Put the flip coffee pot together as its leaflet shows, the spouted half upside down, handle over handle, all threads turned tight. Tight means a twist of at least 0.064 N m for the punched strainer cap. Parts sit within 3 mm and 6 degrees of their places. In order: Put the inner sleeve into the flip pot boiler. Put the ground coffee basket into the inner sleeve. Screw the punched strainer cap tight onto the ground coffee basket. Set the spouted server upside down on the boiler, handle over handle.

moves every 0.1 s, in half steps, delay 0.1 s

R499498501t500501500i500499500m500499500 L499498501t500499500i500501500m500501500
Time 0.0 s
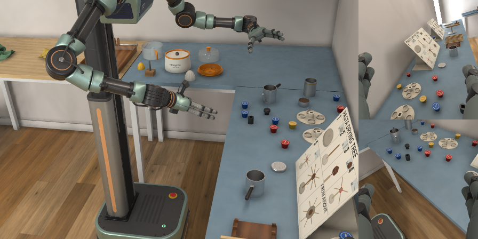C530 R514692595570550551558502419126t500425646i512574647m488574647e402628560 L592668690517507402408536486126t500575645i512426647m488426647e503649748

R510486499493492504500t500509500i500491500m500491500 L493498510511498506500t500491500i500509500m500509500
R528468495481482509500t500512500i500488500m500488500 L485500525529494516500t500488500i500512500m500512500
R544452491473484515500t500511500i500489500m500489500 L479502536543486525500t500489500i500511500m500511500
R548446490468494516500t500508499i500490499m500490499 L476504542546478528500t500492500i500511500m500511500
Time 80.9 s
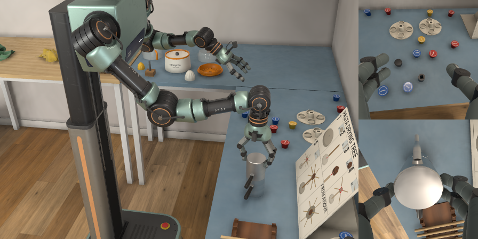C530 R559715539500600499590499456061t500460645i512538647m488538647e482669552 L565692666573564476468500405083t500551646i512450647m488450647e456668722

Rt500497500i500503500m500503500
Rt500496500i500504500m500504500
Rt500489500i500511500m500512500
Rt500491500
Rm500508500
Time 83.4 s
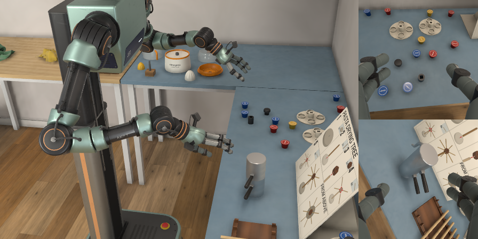C530 R526699531575564518563442448085t500448645i512551647m488550647e404669511 L565692666573564476468500405083t500551646i512450647m488450647e456669722

hold
R497500497
hold
hold
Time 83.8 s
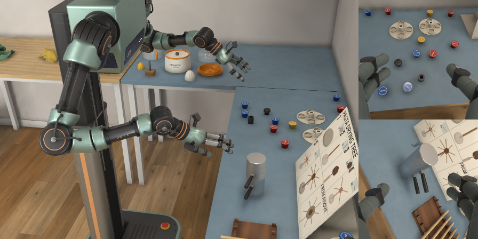C530 R526699531575564518563442448085t500448645i512551647m488550647e404669511 L565692666573564476468500405083t500551646i512450647m488450647e457669722

R497498500
hold
hold
hold
hold
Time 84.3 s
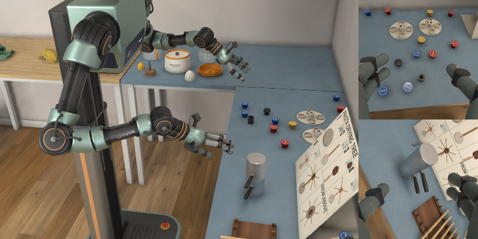C530 R526699531575564518563442448085t500448645i512551647m488550647e404669511 L565692666573564476468500405083t500551646i512450647m488450647e456669722

hold
hold
hold
hold
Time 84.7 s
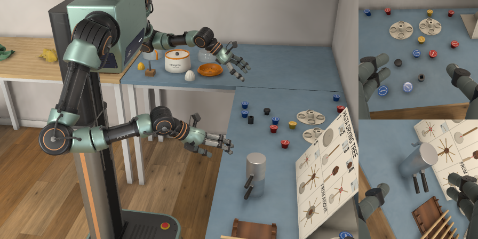C530 R526699531575564518563442448085t500448645i512551647m488550647e404669511 L565692666573564476468500405083t500551646i512450647m488450647e456669722

hold
hold
hold
hold
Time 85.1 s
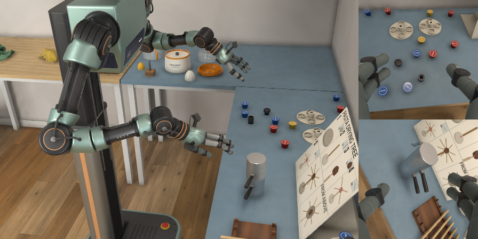C530 R526699531575564518563442448085t500448645i512551647m488550647e404669511 L565692666573564476468500405083t500551646i512450647m488450647e456669722

done
